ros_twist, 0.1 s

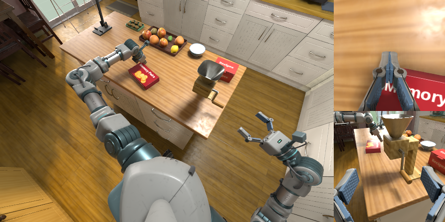R 425 -51 732, 18 98 -7, 98 -18 3, 96. L 476 668 528, 43 20 -88, 5 -98 -20, 0. Base. Head 44 63. Camera 68 45 1200, 32 31 -90, 70 -72 0

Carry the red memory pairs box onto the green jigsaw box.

right_twist: {linear: {x: -0.001, y: 0.004, z: 0.000}, angular: {x: 0.00, y: 0.00, z: 0.00}}
right_gripper: {position: 0.096}
left_twist: {linear: {x: -0.043, y: 0.028, z: 0.109}, angular: {x: -0.29, y: -0.14, z: 0.60}}
left_gripper: {position: 0.000}
cmd_vel: {linear: {x: 0.000, y: 0.000}, angular: {z: 0.00}}
head: {pan: 0.00, tilt: 0.00}
